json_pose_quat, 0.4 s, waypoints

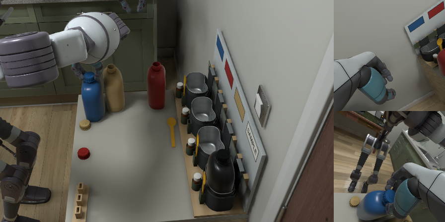R 491 20 202, 0 1 -100, -94 34 0, 33, tips 13 30 151, 34 82 153, 9 85 153. L 627 387 285, 15 2 -99, -98 -11 -15, 23, tips 21 -36 153, 29 -80 155, 5 -80 155. Base. Camera 816 -1060 1102, -2 71 -70, 100 4 1
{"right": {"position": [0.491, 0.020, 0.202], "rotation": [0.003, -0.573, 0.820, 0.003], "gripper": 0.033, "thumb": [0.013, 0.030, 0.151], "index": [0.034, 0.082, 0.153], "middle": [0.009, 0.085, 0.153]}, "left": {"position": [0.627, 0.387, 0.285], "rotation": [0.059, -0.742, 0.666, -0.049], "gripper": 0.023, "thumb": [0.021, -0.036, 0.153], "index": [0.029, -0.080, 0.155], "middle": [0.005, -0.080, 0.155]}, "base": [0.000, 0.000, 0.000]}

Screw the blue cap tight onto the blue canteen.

{"right": {"position": [0.493, 0.019, 0.185], "rotation": [0.004, -0.524, 0.852, 0.000], "gripper": 0.018, "thumb": [0.025, 0.065, 0.141], "index": [0.032, 0.068, 0.149], "middle": [0.008, 0.068, 0.148]}, "left": {"position": [0.629, 0.387, 0.284], "rotation": [0.058, -0.742, 0.666, -0.048], "index": [0.029, -0.081, 0.155]}}
